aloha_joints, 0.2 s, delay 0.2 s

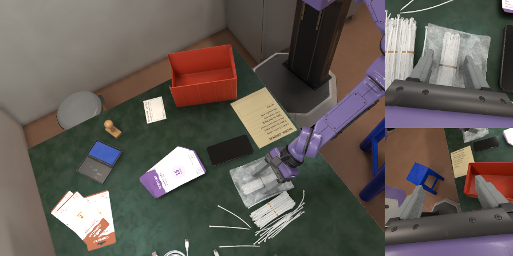R joints 127 53 78 115 127 62 -35, 416 -22 380, 2 77 -64, 95 -21 -22, 94. L joints 93 65 55 74 117 18 -30, 651 462 20, 69 -17 -71, -24 -97 0, 56. Torso joints 678. Camera 937 733 1068, -19 -47 -86, -80 59 -14
[1.617, 1.130, 0.965, 1.293, 2.047, 0.315, -0.528, 0.60, 2.221, 0.926, 1.361, 2.009, 2.217, 1.083, -0.603, 1.00, 0.678]

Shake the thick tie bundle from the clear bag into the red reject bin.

[1.624, 1.140, 0.956, 1.307, 2.038, 0.311, -0.519, 0.49, 2.221, 0.926, 1.361, 2.009, 2.217, 1.083, -0.603, 1.00, 0.678]
